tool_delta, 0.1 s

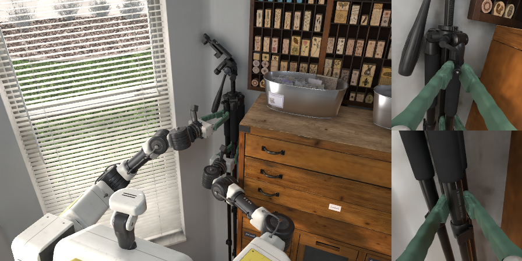R 137 950 1375, 47 6 88, 88 -4 -47, 20. L 86 752 1341, 72 0 69, 69 0 -72, 11. Camera 2240, -2 52 85, 100 4 0

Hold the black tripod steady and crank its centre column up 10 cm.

R500499499500500500480 L528513498499501500498
